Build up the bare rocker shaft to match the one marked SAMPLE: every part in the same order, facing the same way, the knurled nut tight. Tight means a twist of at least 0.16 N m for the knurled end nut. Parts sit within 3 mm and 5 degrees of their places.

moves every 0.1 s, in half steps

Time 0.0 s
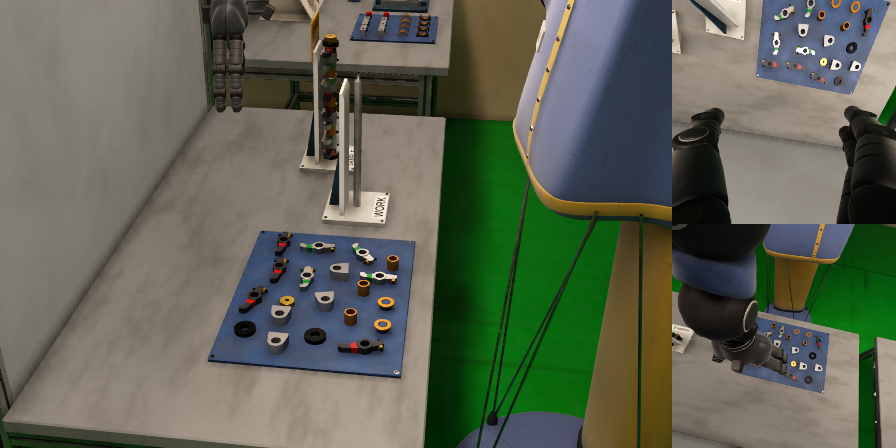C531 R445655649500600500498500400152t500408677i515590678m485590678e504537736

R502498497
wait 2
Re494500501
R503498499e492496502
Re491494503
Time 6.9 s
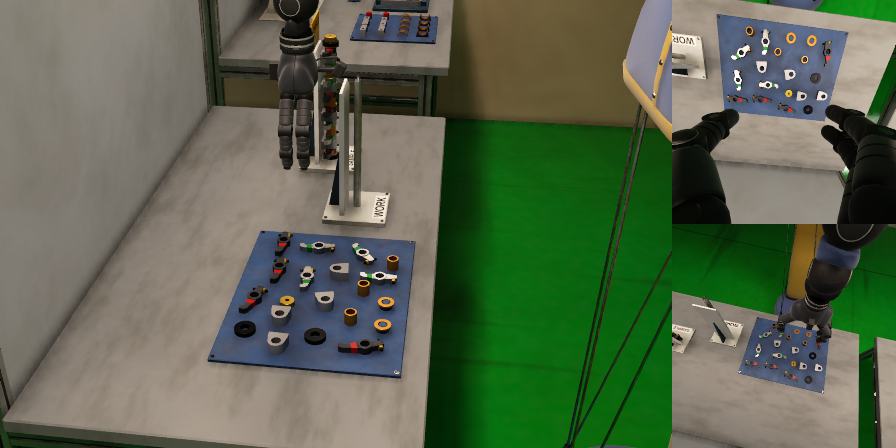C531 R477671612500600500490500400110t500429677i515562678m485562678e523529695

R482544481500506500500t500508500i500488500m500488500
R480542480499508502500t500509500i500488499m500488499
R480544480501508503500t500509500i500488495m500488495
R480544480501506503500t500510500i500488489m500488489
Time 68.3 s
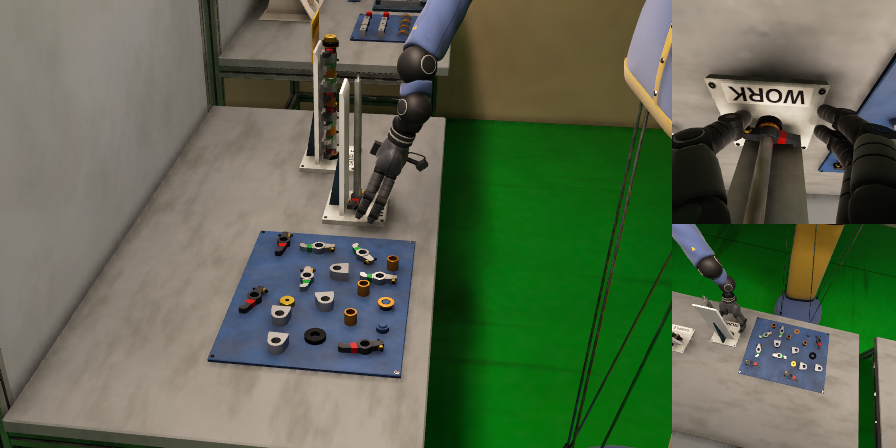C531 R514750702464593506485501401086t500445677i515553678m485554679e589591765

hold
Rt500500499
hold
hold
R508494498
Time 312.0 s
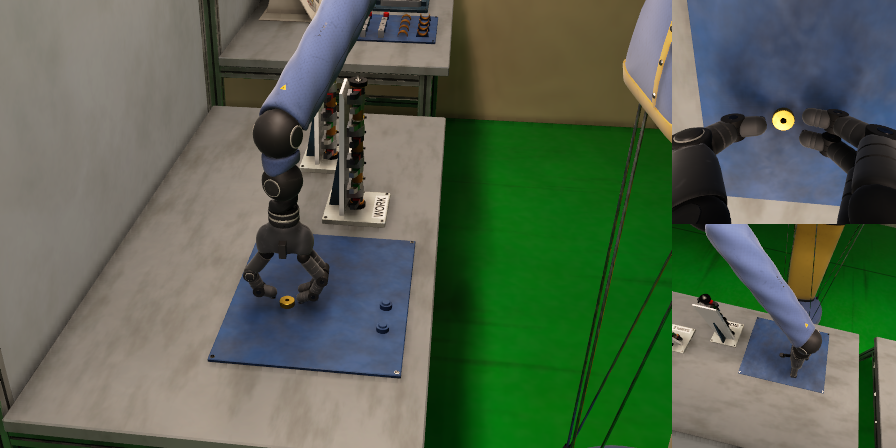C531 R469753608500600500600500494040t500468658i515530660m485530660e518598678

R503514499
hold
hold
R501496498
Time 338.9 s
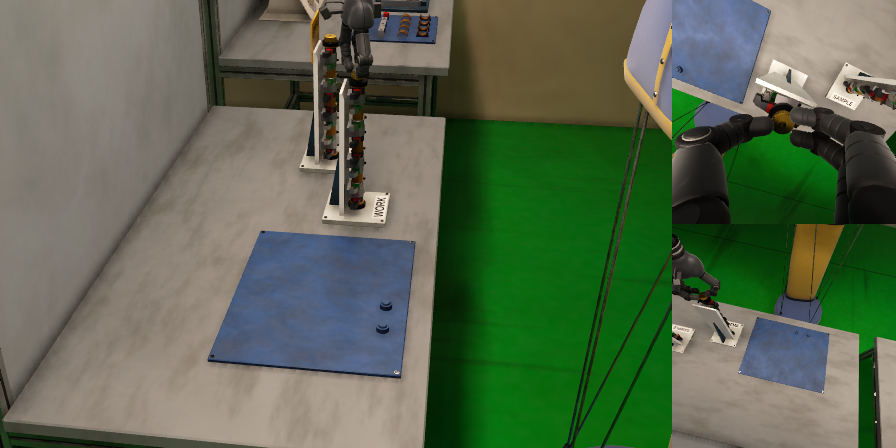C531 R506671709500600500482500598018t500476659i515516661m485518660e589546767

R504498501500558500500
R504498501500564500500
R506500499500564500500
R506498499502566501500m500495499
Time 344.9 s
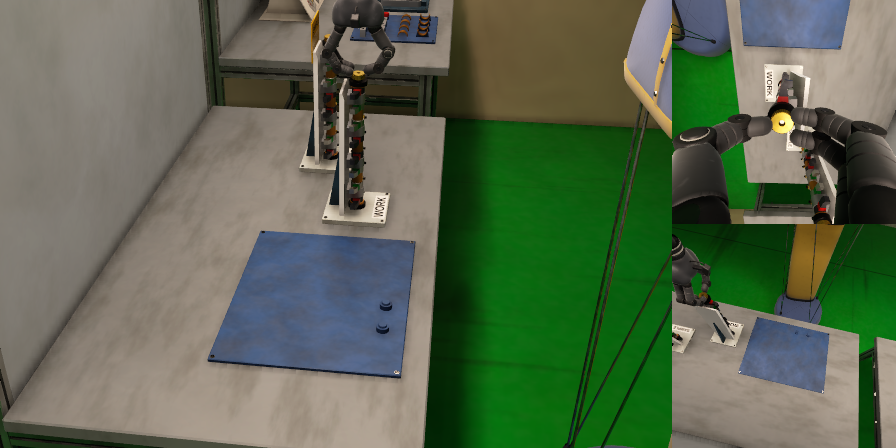C531 R506672708500600500400500509022t500474660i515518660m485520660e592564770

R501496498500408500500i500507500m500505500
R502496497500406500500t500500499
R502496497500406500500t500502499
R502496497500404500500
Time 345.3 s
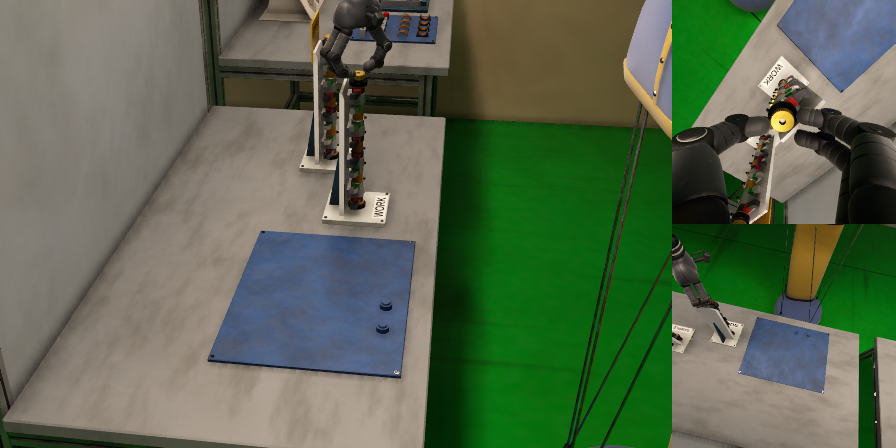C531 R506672708500600500418500443029t500473659i515524661m485524661e592564770

R502498497501404498500t500502500e494480498
R502498497501406498500
R501496498500404500500
R504498498500404500500e503496502
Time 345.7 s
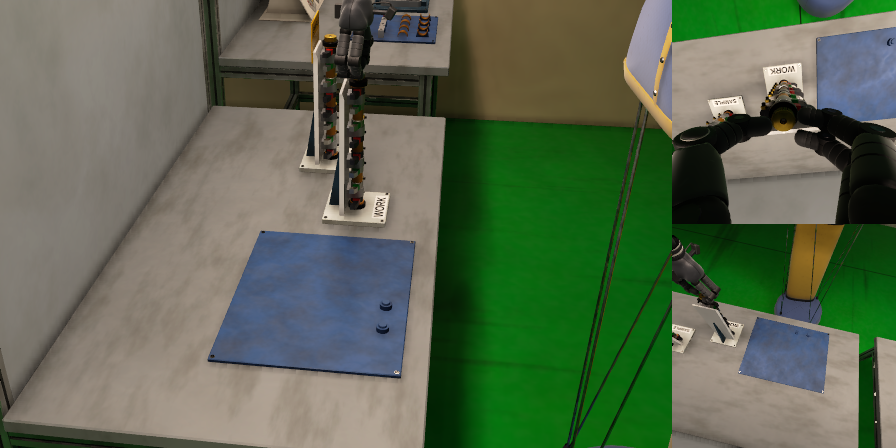C531 R506672708500600500469500405028t500474659i515524661m485524661e591561770

R504498498500406500500
R502496497500406500500
R504498498500406500500
R502498497500406500500e500496500
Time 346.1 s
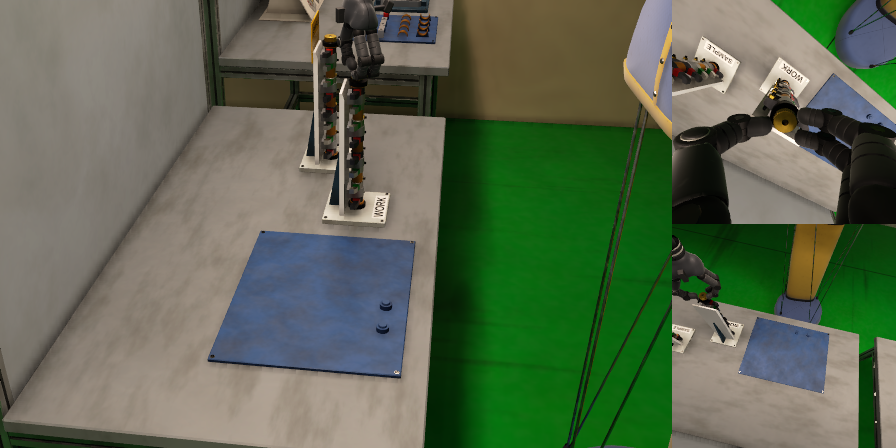C531 R506672708500600500547500412028t500474659i515524661m485524661e591561770

R502496497502404501500
R502496497502404501500
R504496498500404500500e502492501
R503498499500404500500
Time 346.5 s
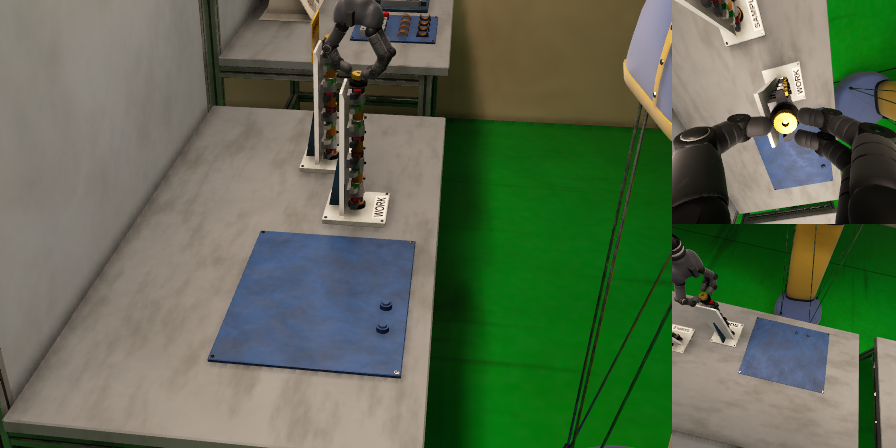C531 R506672708500600500594500466028t500474659i515524661m485524661e591559770

R501498498500406500500
R502498497500406500500
R502496497500406500500e502492501
R504496498500404500500
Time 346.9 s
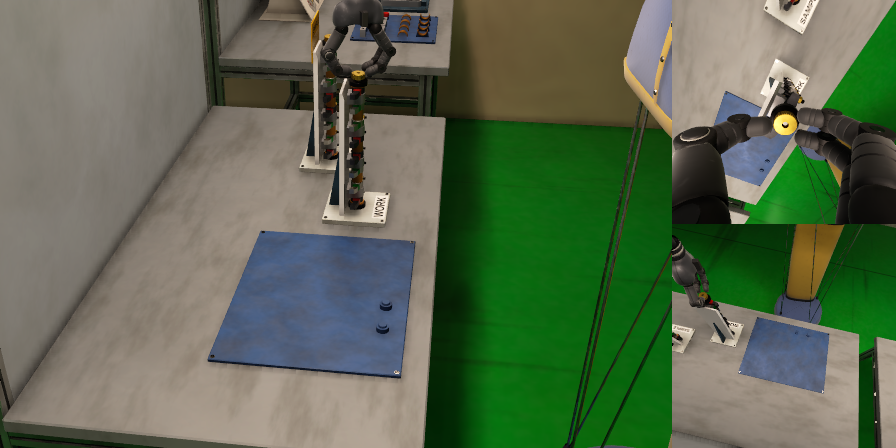C531 R506672709500600500593500536028t500474659i515524661m485524661e591558769

R502496497500404500500
R502496497500404500500
R502498497500404500500e498496499
R504498498500406500500
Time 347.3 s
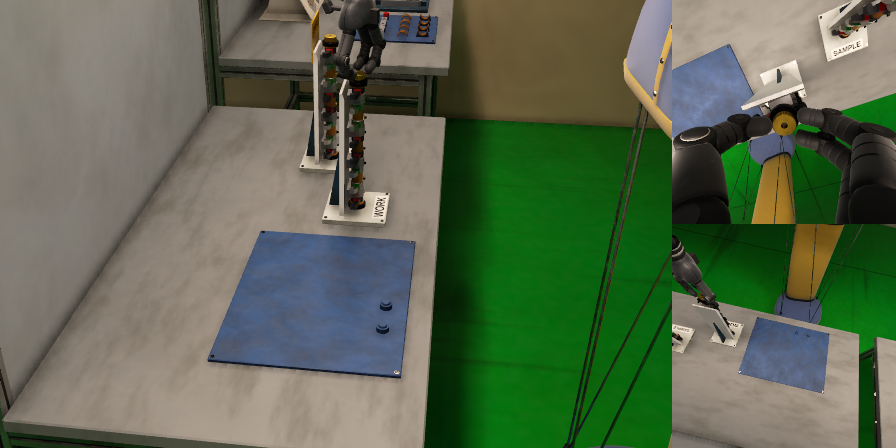C531 R506672708500600500545500589028t500474659i515524661m485524661e591557769

R504498498500406500500
R503496499500406500500e502492501
R501496498500428500500
R502496497502466501500
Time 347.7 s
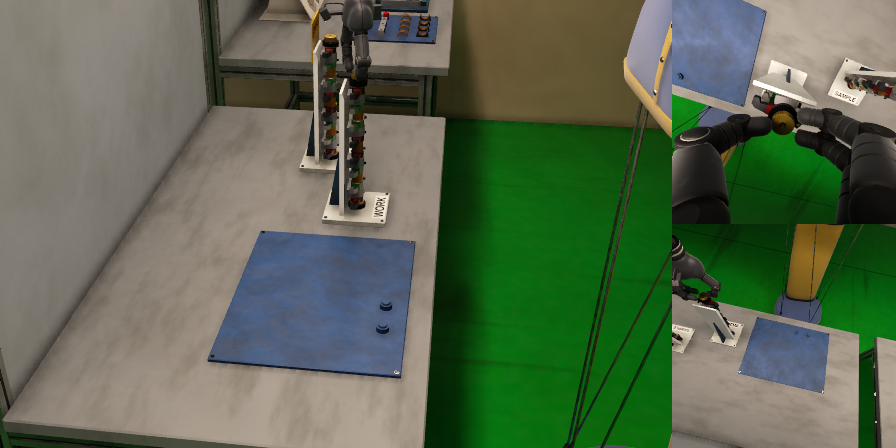C531 R506672709500600500486500599028t500474659i515524661m485524661e590555769

hold
R502496497500500500500
hold
hold
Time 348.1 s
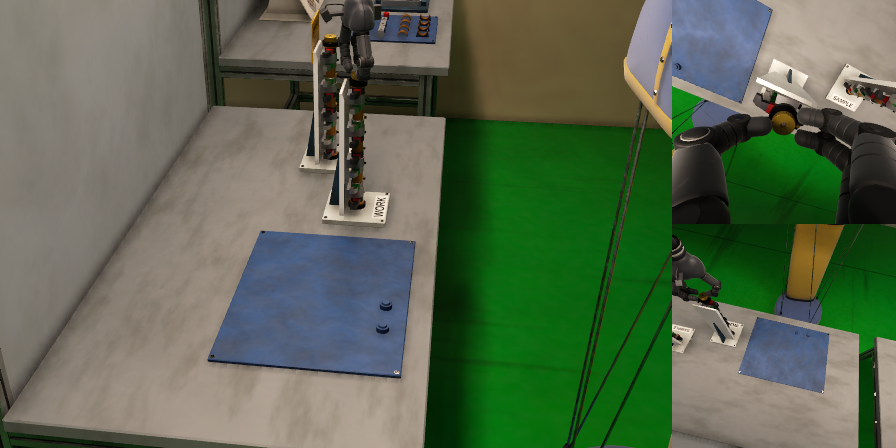C531 R506672708500600500478500597028t500474659i515524661m485524661e590555769

Rt500505500i500494500m500494500
hold
hold
R503498499500508500500t500498499i500494499m500494499
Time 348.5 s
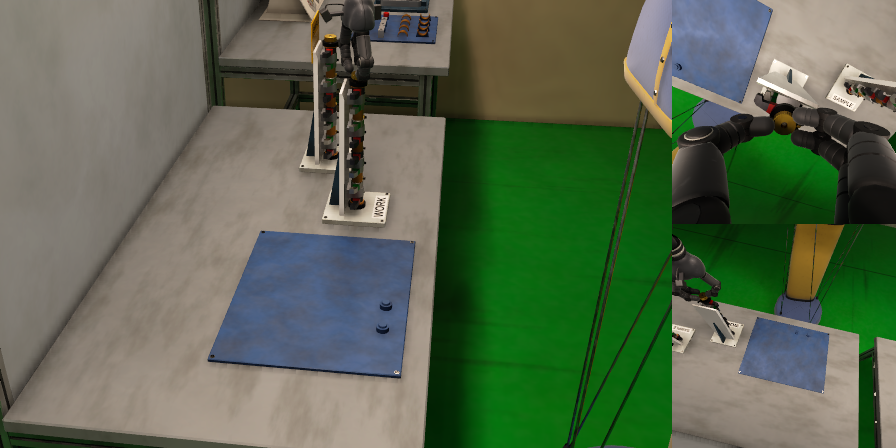C531 R506672708500600500478500598020t500477659i515519661m485520661e590555769

R502498501500540500500i500494499m500499499
R503498499500576500500i500498499
R502498497500592500500t500503499m500498499
R502496497502596501500t500506499i500500499m500497499e502508501
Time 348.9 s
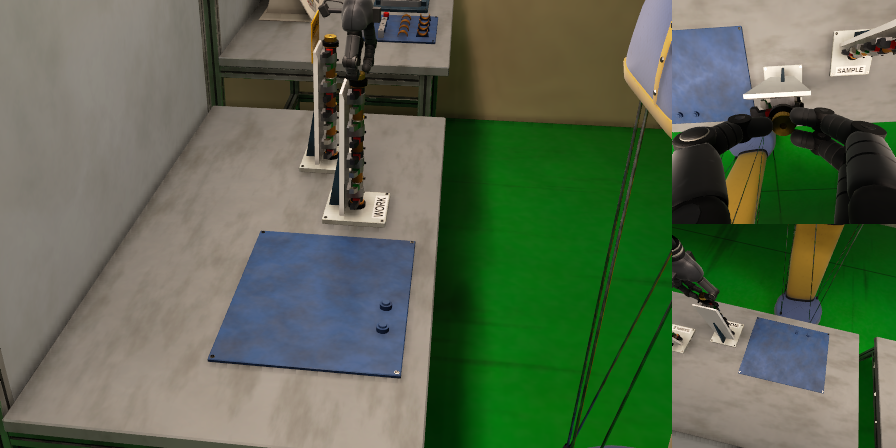C531 R506673709500600500534500594019t500476658i515516660m485519660e591557769

R502496497502594501500t500507498i500497499m500494498
R502496497500594500500i500497498e502504501
R502498497500596500500t500506498i500495498m500493497
R502498497502596501500
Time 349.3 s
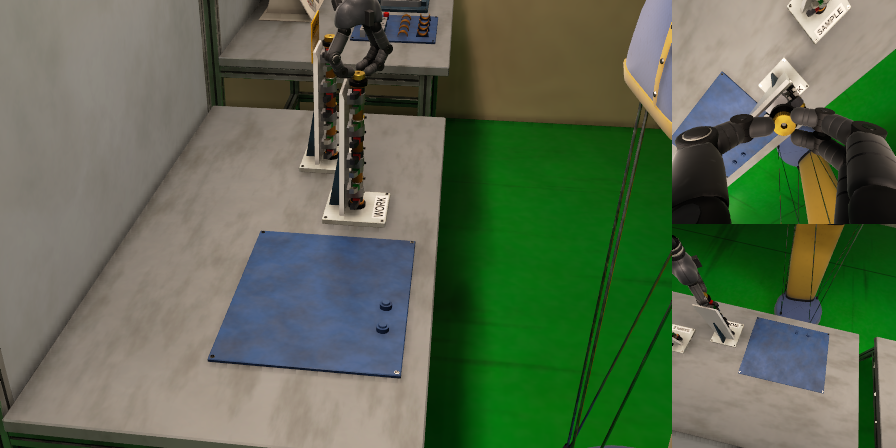C531 R506672709500600500588500548018t500477658i515517660m485520661e591557769

R502498497502596501500
R502498497499594502500e503506499
R501498496499594502500
R501498496500594500500
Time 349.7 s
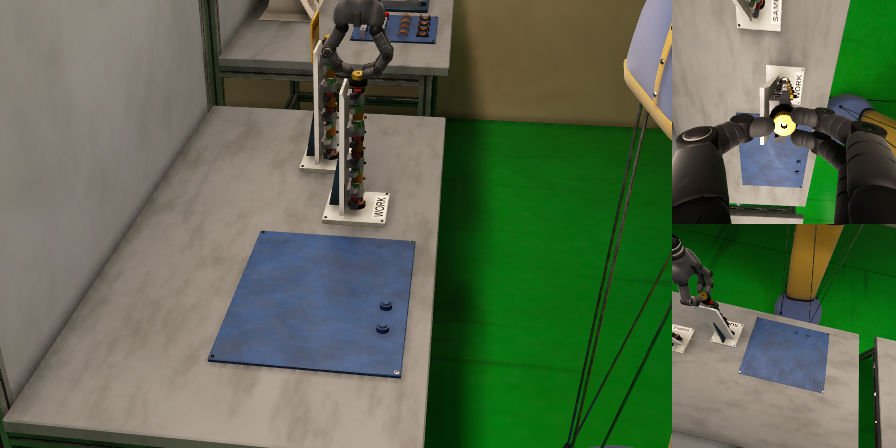C531 R507672709500600500599500487018t500478659i515517660m485520661e592559770

R501498496500596500500e498504499
R498498496500596500500
R498498496502594501500
R498498496502594501500
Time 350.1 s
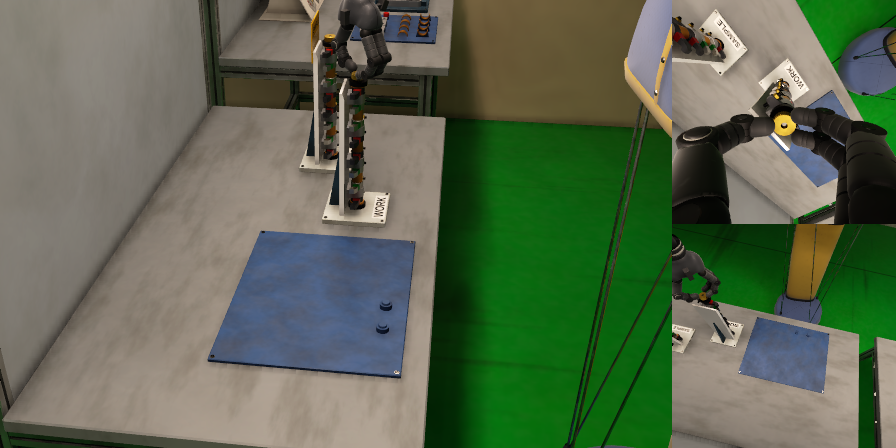C531 R507672709500600500559500419018t500478659i515517660m485520661e591560770

R498498496500596500500e500504500
R497498498499596502500
R497498498501596503500
R497498498502596501500
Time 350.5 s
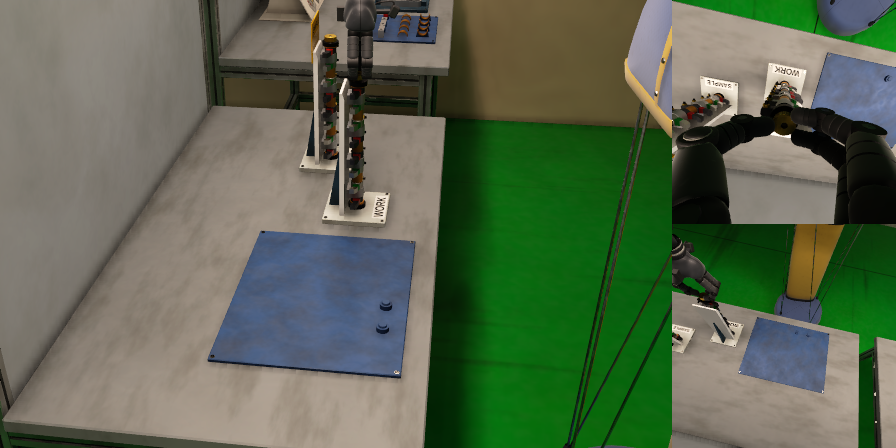C531 R507672708500600500489500401018t500478659i515517660m485520661e592561770

R496498499500596500500e500502500
R496498499499594502500
R496498499502594501500
R496498502500596500500
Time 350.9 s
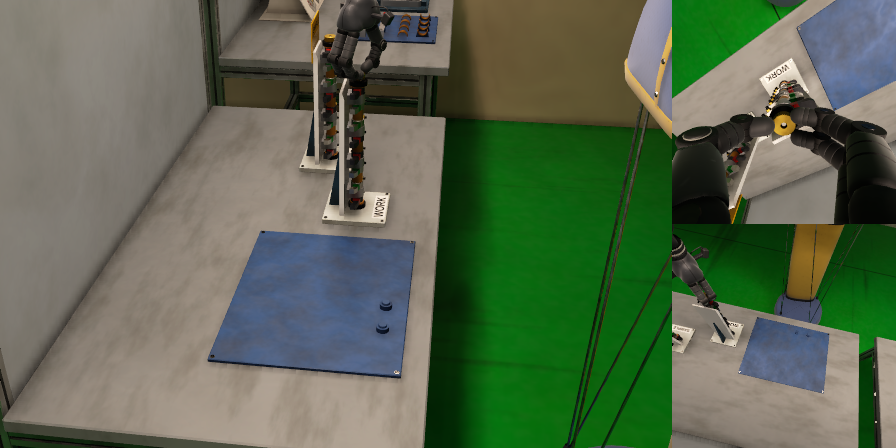C531 R507673708500600500426501432018t500477659i515516660m485519661e591562770

R496498502499596502500
R498498503501594503500
R498498503502594501500e502500501
R498498503500596500500
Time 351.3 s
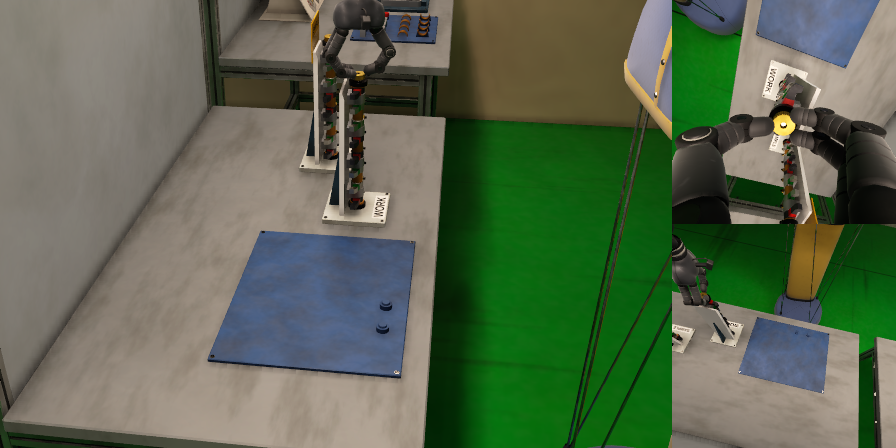C531 R507673708500600500401500489018t500477659i515516660m485519661e591563770

R498498503500596500500
R501498503500586500500e502502504
R501498503501552503500
hold
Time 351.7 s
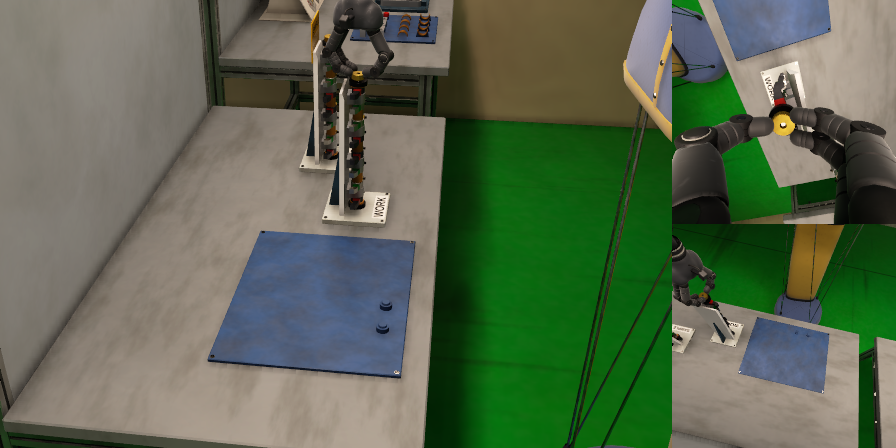C531 R506673708500600500412500547018t500477659i515516660m485519661e592564770

hold
R502496497500500500500
hold
hold
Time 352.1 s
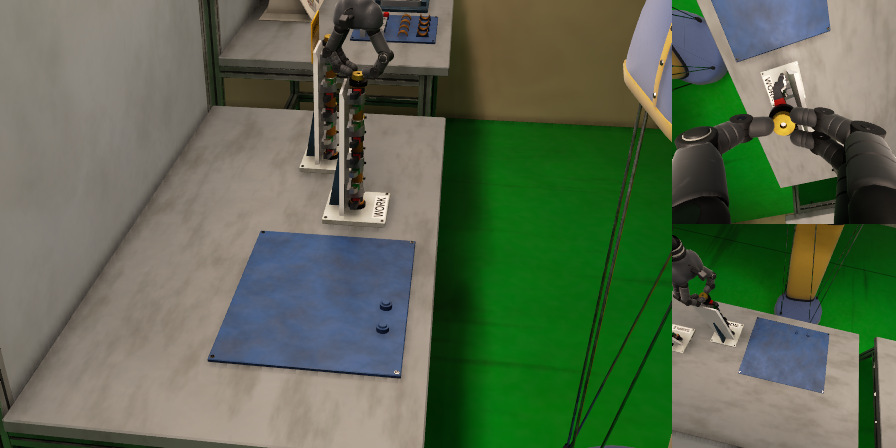C531 R506673708500600500412500547018t500477659i515516660m485519661e592564770

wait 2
R502498501t500503499i500498499m500496498
R502498504500494500500t500501500i500499500m500499500
R502498504502466501500t500499500i500502500m500502500
R503498502502438501500t500497500i500503500m500503500
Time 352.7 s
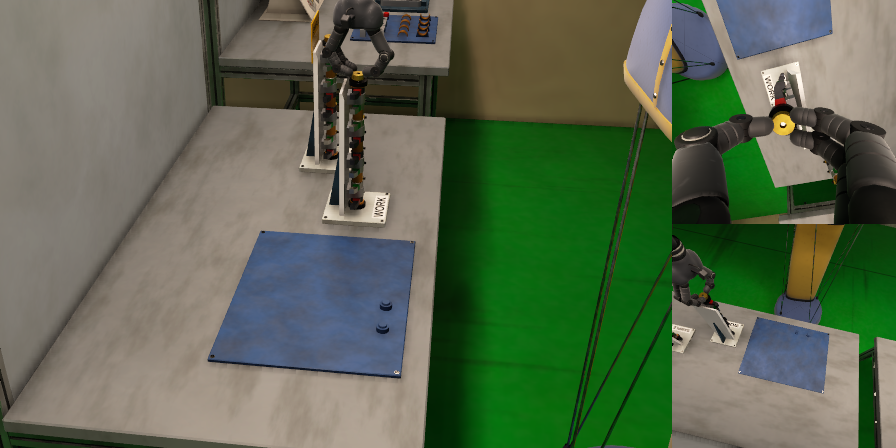C531 R506672708500600500407500537019t500476659i515516661m485519661e592564770

R502500501500424500500t500496500i500505500m500505500
R503500499500414500500t500496500m500505500
R502496497500406500500i500503500m500503500
R502494497500404500500t500501500i500504500
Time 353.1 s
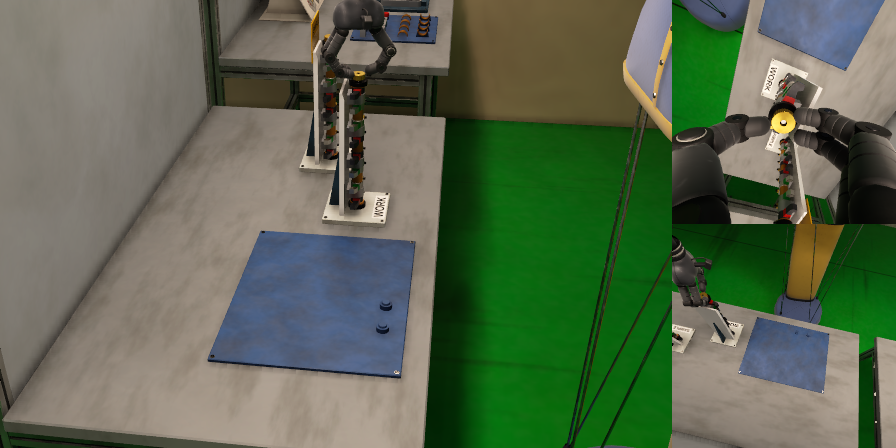C531 R506673709500600500403500475028t500472659i515521661m485524661e592564770

R502496497501406498500t500502500m500501499e493462496
R502498497501406498500m500500499
R499494497500400500500
R504498498500402500500t500501500e503490502
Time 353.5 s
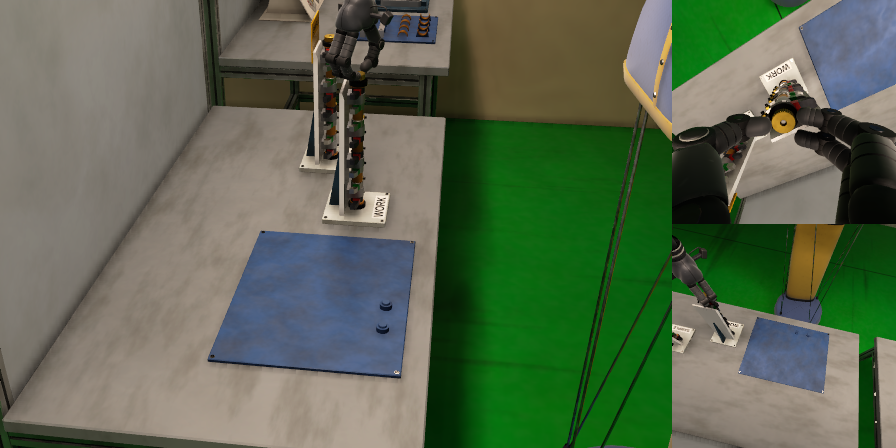C531 R506673708500600500437500423028t500474659i515524661m485524660e591559769

R504498498500404500500
R502496497500406500500
R502496497500406500500
R502496497500404500500e500492500
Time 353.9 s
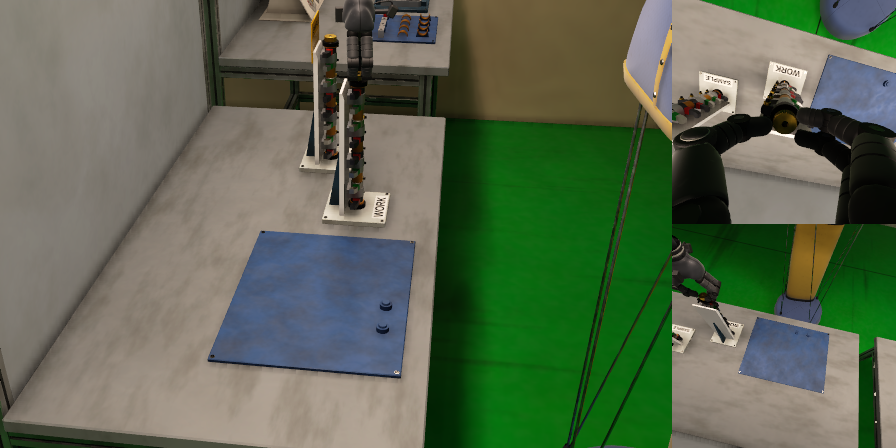C531 R507673709500600500513500401027t500474659i515524661m485524660e591558769

R502496497500404500500
R502496497500404500500
R501498498500406500500
R501496498502406501500e500494500
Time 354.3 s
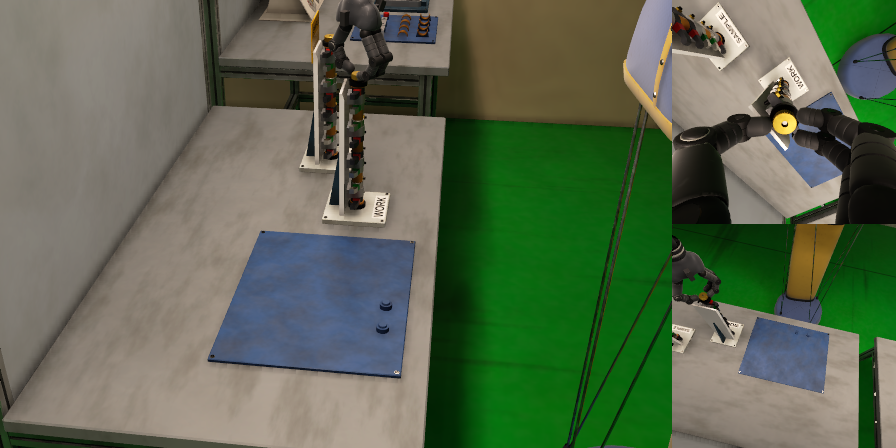C531 R506673709500600500576500435027t500474659i515524661m485524660e591557769

R502496497502406501500
R502496497500406500500
R504498498500404500500e502496501
R503498499500404500500
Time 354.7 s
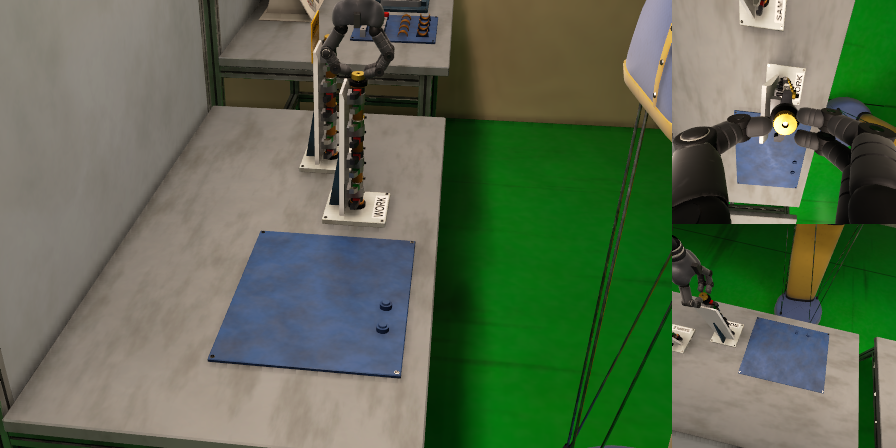C531 R506673709500600500600500501027t500474659i515524661m485524660e590555769

R502496497500404500500
R502498497500406500500e500496500
R502496497500406500500
R502496497500404500500
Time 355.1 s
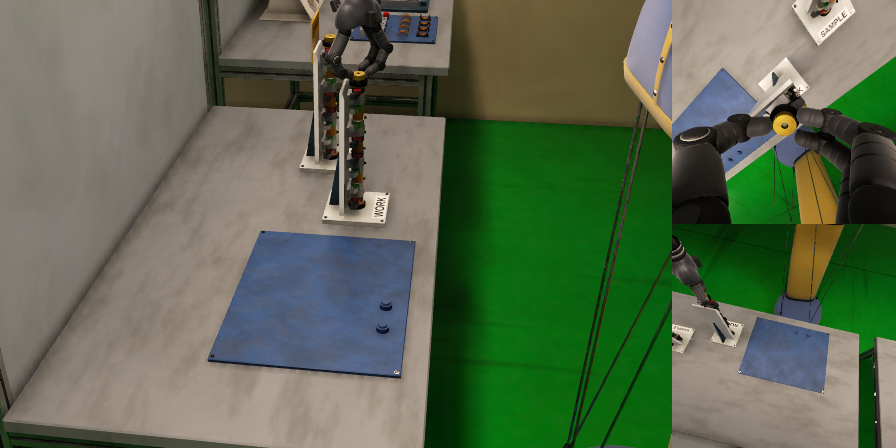C531 R506673708500600500574500567027t500474659i515524661m485524660e590554769

R504496498500406500500e499492497
R503496499500406500500
R501496498500404500500
R502496497500404500500
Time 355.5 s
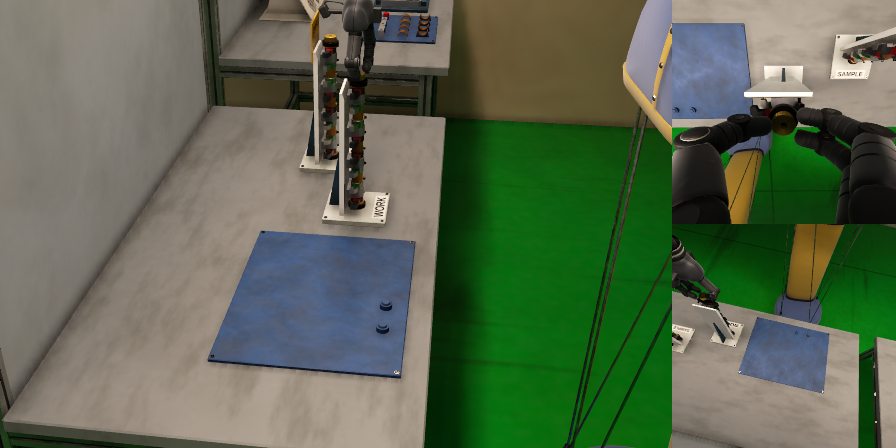C531 R506673709500600500511500599027t500474659i515524661m485524660e590552768

R502498497500426500500e497492498
R502496497500466500500
R502496497500492500500
hold
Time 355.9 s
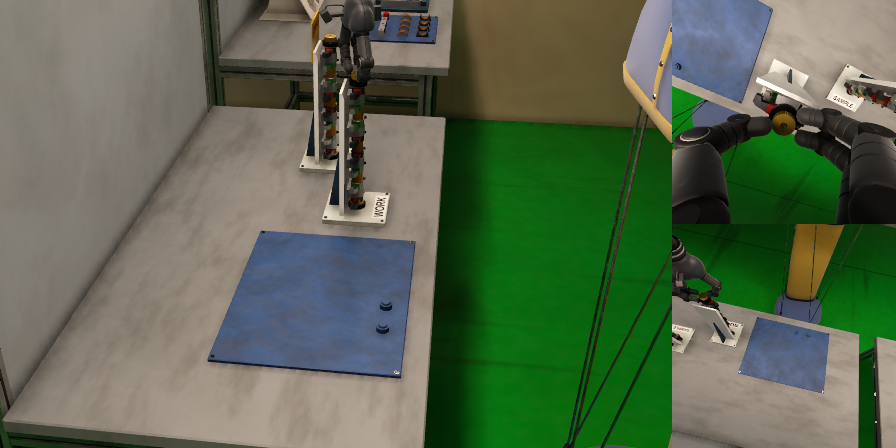C531 R506673708500600500477500597027t500474659i515524661m485524660e589551768

hold
Rt500505500i500494500m500495500
hold
Rt500500499m500495500
R503496499500508500500t500498499i500494499m500495499
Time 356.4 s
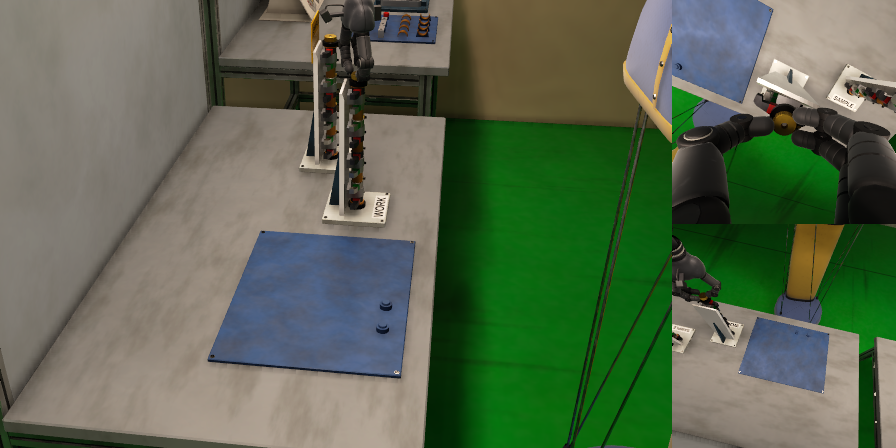C531 R506673708500600500477500597020t500477659i515519661m485520660e589551768

R503498499500540500500i500494499m500499499
R503498499502576501500
R504498498502594501500t500502499i500499499m500498499
R505496496500596500500t500504499i500500499m500497499e500508500
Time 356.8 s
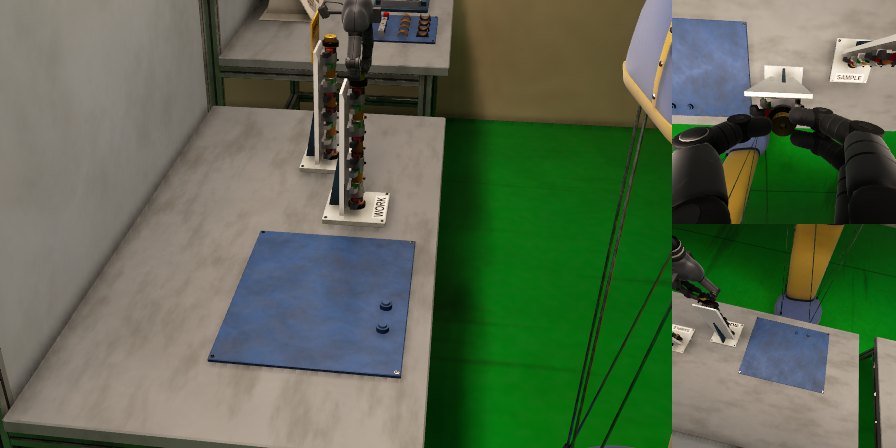C531 R506673709500600500525500597020t500475658i515515660m485519660e590553769

R505498496500596500500i500499499
R503498495500596500500t500504499i500497499m500495499
R503498495500596500500t500504499i500496498m500494498e504508505
R503498495500596500500t500505499i500495498m500493498
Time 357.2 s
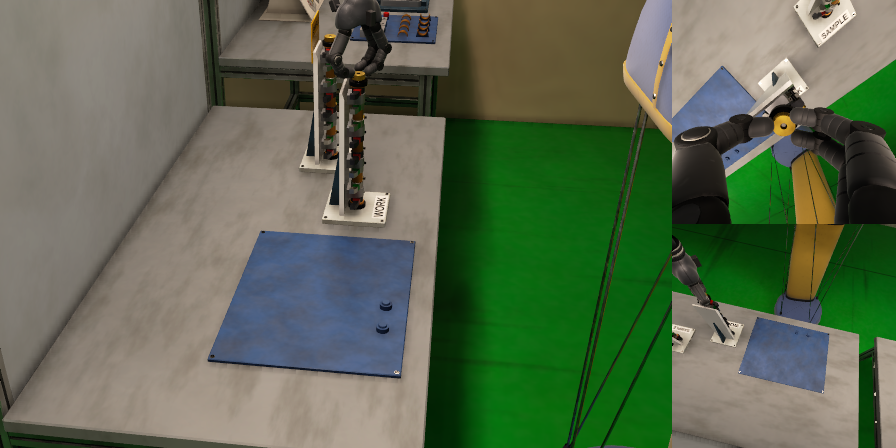C531 R506673709500600500578500563019t500477658i515516660m485520660e590554769

R503498495502596501500t500505498i500495497m500493497
R502498494502596501500t500505498i500494497m500492497e502510501
R501498496500596500500
R501498496500596500500
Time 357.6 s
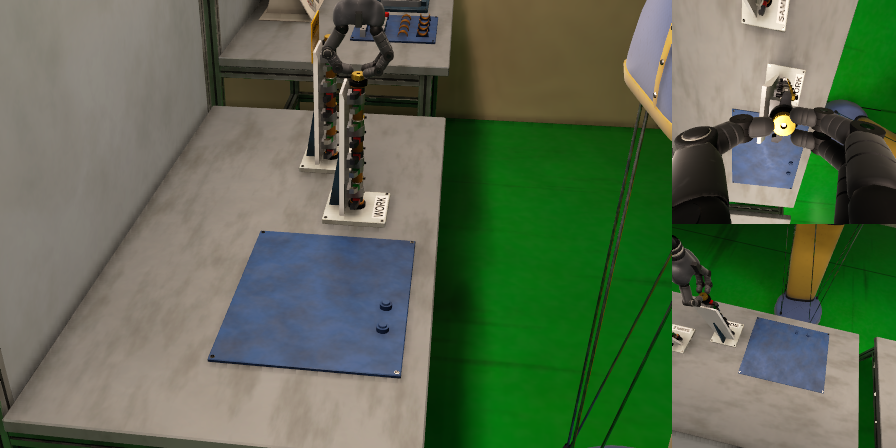C531 R507673709500600500599500487018t500477658i515516661m485519661e591556769

R499498494502596501500e498506499
R499498494502596501500
R498498496501596503500
R498498496499596502500e503502502
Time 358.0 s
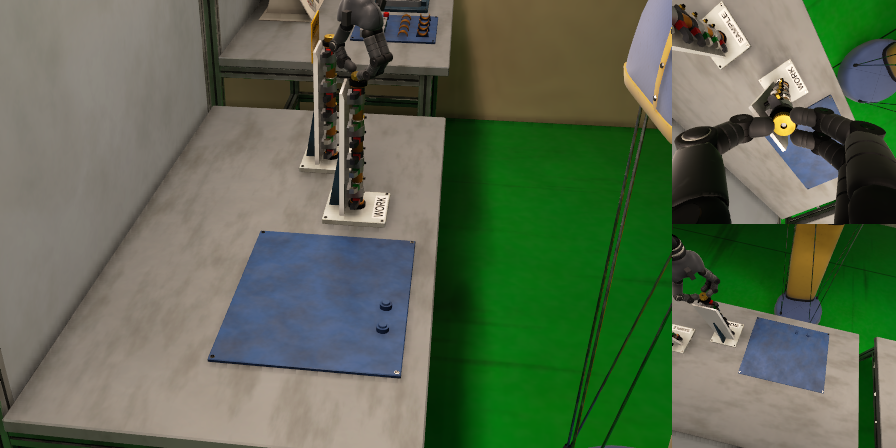C531 R507673709500600500566500425018t500477658i515516661m485520661e591557769

R498500496500598500500
R495500497500598500500
R495498497500596500500
R496498499500596500500e502508501
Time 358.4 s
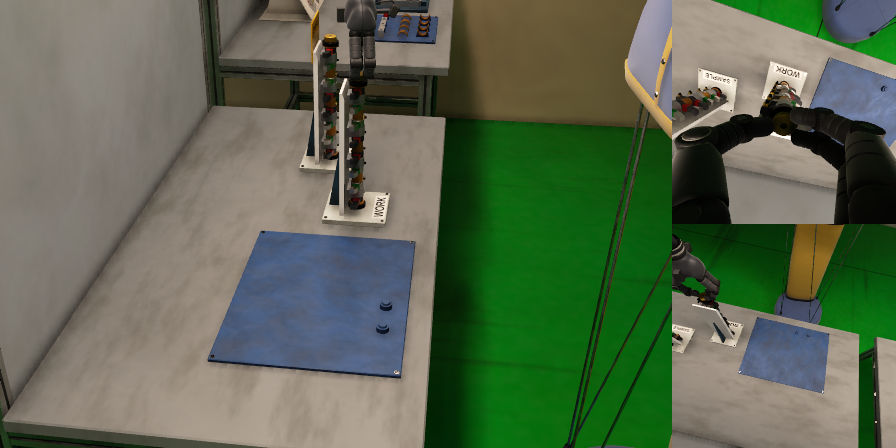C531 R507673708500600500508500400018t500477658i515516661m485520661e591558770

R496498499502596501500
R496498499502596501500
R494498501500596500500e500506500
R496498502500596500500
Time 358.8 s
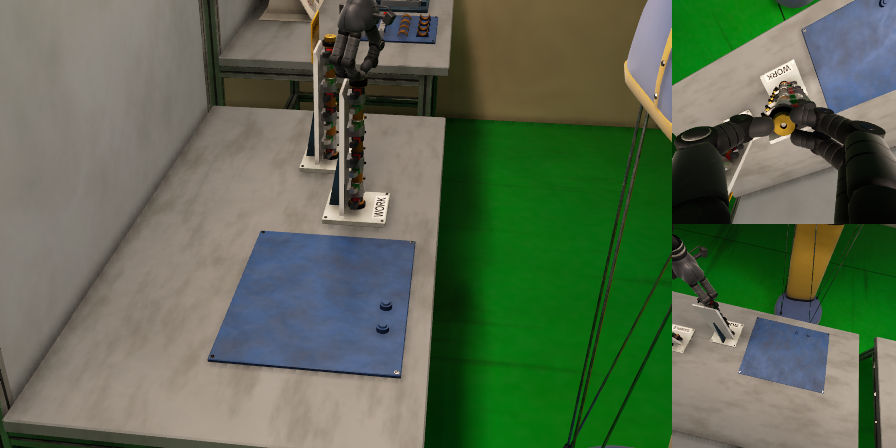C531 R507673708500600500440500420018t500477658i515516661m485519661e591559769

R496498502502598501500e504504505
R498498503501598503500
R498500503499596502500
R499498504500596500500e503506502
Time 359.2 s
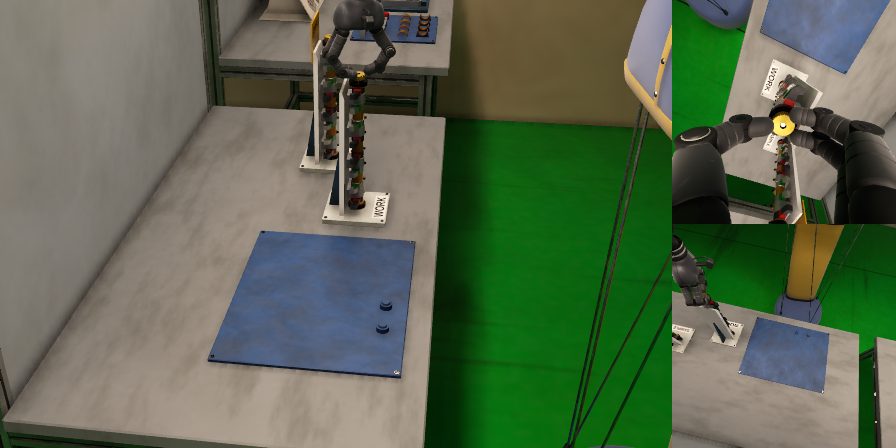C531 R507673708500600500401500489018t500476658i515515661m485518661e591561770

R499498504500596500500
R502498504502586501500
R502498504502552501500
hold
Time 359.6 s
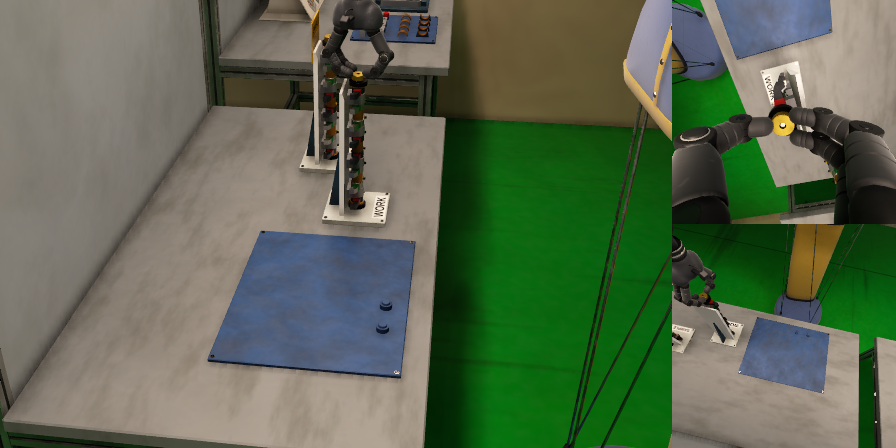C531 R506673708500600500410500543018t500476658i515515661m485518661e591562770

R503498502499504502500
hold
hold
R502496497
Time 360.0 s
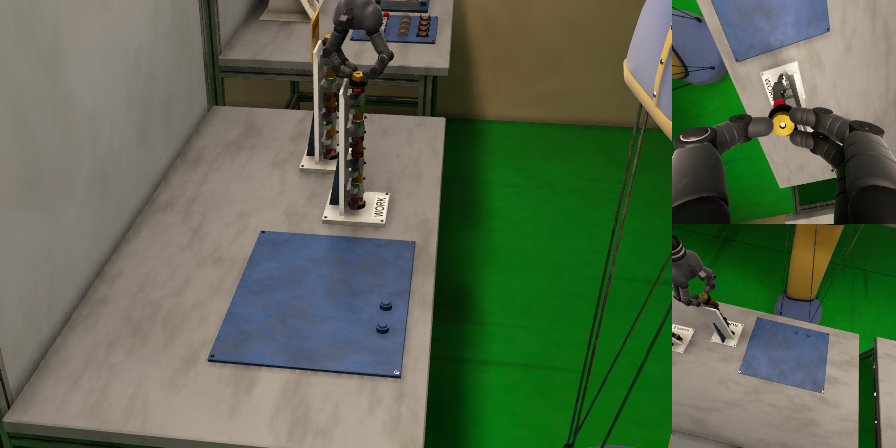C531 R506673708500600500412500547018t500476658i515515661m485518661e591562770

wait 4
R502496497
hold
Rt500506499m500493496
Rt500505499i500496497
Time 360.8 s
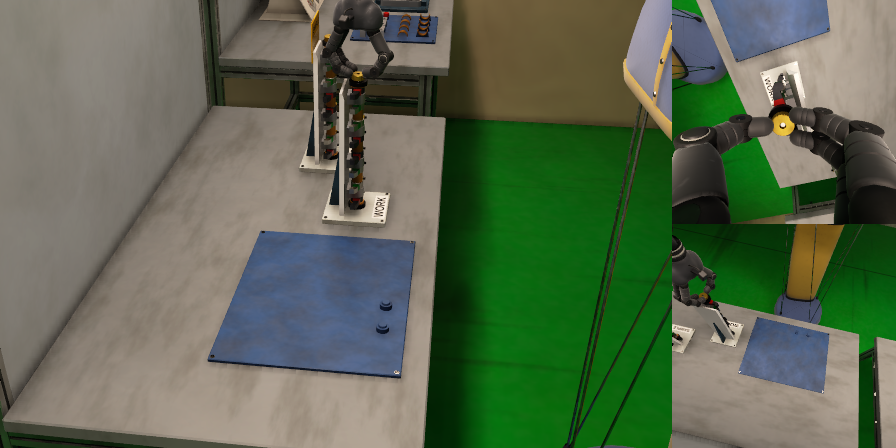C531 R506673708500600500412500547018t500477658i515515661m485519661e591562770

R503498499t500502500i500498499m500497499
R503498502500498500500t500499500i500501500m500501500
R503500502502476501500t500498500i500502500m500502500
R503500502502446501500t500496500i500503500m500503500e498478496
R503500499500428500500t500495500i500505500m500505500
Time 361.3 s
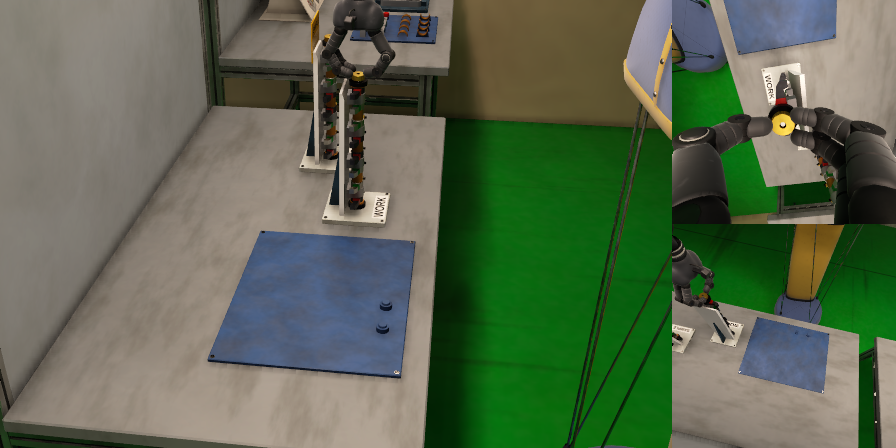C531 R506673708500600500406500535020t500475658i515516661m485519661e591560770

R501496498500418500500t500496500
R502498497500410500500t500499500i500506500m500504500e502498501
R502494497500406500500t500502500m500502499
R502494497500404500500t500503500i500503499
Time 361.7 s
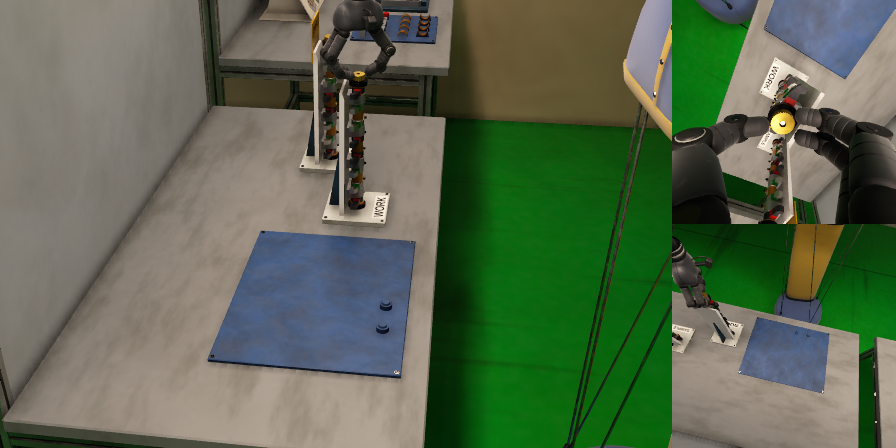C531 R506673709500600500407500463030t500472658i515523661m485524661e591558769

R502496497500404500500m500500499e500496500
R504498498500406500500
R502496497500404500500t500501500e498490499
R504498498503406499500
